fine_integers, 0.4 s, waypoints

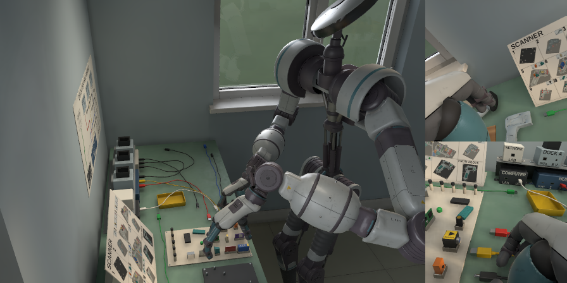R 325 -172 738, 18 37 -91, 86 -51 -4, 10, tips 24 36 133, 26 80 135, 9 54 93. L 604 273 1052, 0 0 -100, -100 0 0, 119, tips 21 14 152, 30 -130 154, 6 -130 154. Base. Camera 1069 1058 1911, -40 -78 -49, -89 46 1
32486,-17167,73768,-24893,-14029,-5070,1039,2412,3648,13320,2594,8008,13511,878,5446,9263,60413,27336,105190,22214,-22214,-4,11900,2138,1350,15194,2993,-12959,15360,581,-13010,15448,0,0,0

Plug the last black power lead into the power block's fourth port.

33226,-16387,72130,-25037,-13835,-5065,1052,2403,3701,13390,2517,7985,13505,878,5458,9246,60368,27296,105138,22214,-22213,-1,11900,2133,1347,15195,2996,-12955,15362,581,-13006,15449,-1,-3,0
